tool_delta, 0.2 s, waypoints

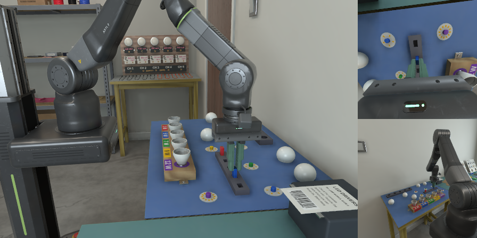R 134 303 598, 0 100 0, -100 0 -7, 8. Base. Camera 1148, -1 29 96, 100 2 0

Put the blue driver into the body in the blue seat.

R500500499500500500497 B500500500
